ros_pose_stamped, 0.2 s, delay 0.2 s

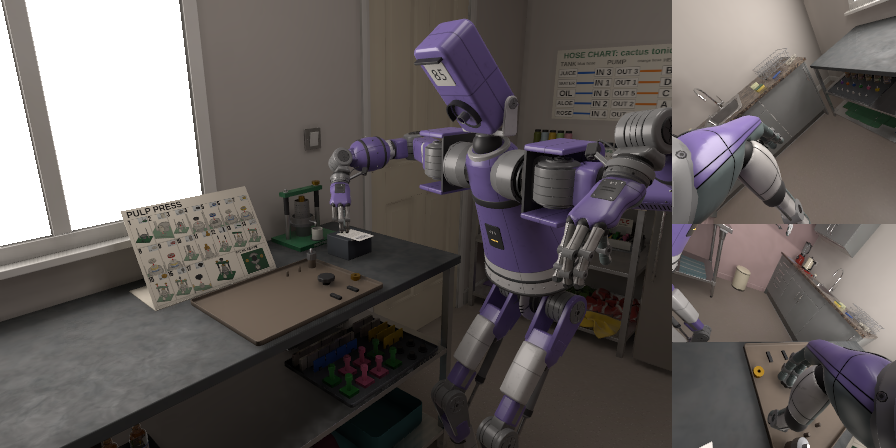R 262 -426 151, 0 -1 -100, 53 85 0, 44, tips 15 17 124, 24 76 126, 6 77 125, -10 40 66. L 329 452 322, 0 0 -100, -100 -9 0, 96, tips 15 12 123, 21 -106 124, 4 -106 125, -13 -107 122. Base. Camera 980 881 611, -44 -85 -29, -88 47 -3
right_pose: {position: {x: 0.2615, y: -0.4262, z: 0.1508}, orientation: {x: 0.274, y: 0.962, z: -0.003, w: 0.003}}
right_gripper: {position: 0.0444}
right_thumb: {thumb_x: 0.0151, thumb_y: 0.0171, thumb_z: 0.1243}
right_index: {index_x: 0.0242, index_y: 0.0764, index_z: 0.1259}
right_middle: {middle_x: 0.0064, middle_y: 0.0765, middle_z: 0.1255}
right_ring: {ring_x: -0.0103, ring_y: 0.0402, ring_z: 0.0658}
left_pose: {position: {x: 0.3289, y: 0.4524, z: 0.3216}, orientation: {x: 0.737, y: -0.676, z: 0.000, w: 0.000}}
left_gripper: {position: 0.0960}
left_thumb: {thumb_x: 0.0151, thumb_y: 0.0120, thumb_z: 0.1231}
left_index: {index_x: 0.0211, index_y: -0.1057, index_z: 0.1242}
left_middle: {middle_x: 0.0040, middle_y: -0.1062, middle_z: 0.1253}
left_ring: {ring_x: -0.0125, ring_y: -0.1069, ring_z: 0.1215}
base: {forward: 0.0000, left: 0.0000, turn_left: 0.000}

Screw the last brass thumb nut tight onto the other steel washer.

right_pose: {position: {x: 0.2707, y: -0.3830, z: 0.1177}, orientation: {x: 0.122, y: 0.993, z: -0.002, w: 0.000}}
right_gripper: {position: 0.0442}
right_thumb: {thumb_x: 0.0148, thumb_y: 0.0173, thumb_z: 0.1250}
right_index: {index_x: 0.0242, index_y: 0.0766, index_z: 0.1259}
right_middle: {middle_x: 0.0064, middle_y: 0.0766, middle_z: 0.1254}
right_ring: {ring_x: -0.0103, ring_y: 0.0402, ring_z: 0.0659}
left_pose: {position: {x: 0.3289, y: 0.4524, z: 0.3215}, orientation: {x: 0.737, y: -0.676, z: 0.000, w: 0.001}}
